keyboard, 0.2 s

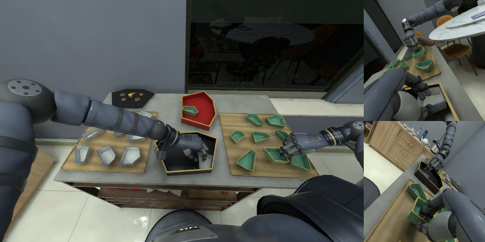R 430 506 253, -30 95 1, -95 -30 4, 0, tips 15 40 124, 23 53 125, 7 52 126, -10 42 57, -21 40 52. L 72 516 242, 34 92 -20, -94 33 -10, 14, tips 15 -32 124, 23 -62 126, 6 -61 125, -10 -40 66, -22 -39 59. Base. Head -16 49. Camera 1372, 0 75 66, 100 0 0

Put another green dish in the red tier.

R> a21 r14 w14 e1 little 0 1 -1 L> a17 r15 w4 i1 q5
